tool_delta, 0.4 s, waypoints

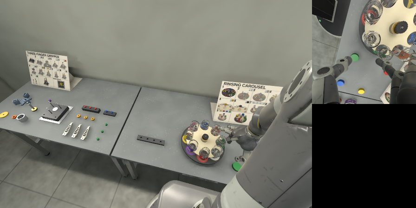R 407 690 298, -1 100 2, -11 -3 99, 68, tips 0 -47 176, 30 124 157, 0 45 178, -30 125 157. Base. Camera 854, 0 75 67, 100 0 0

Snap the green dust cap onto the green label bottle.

R435450589500498554501t500500500i500500500m500500500r500499500 B500500500
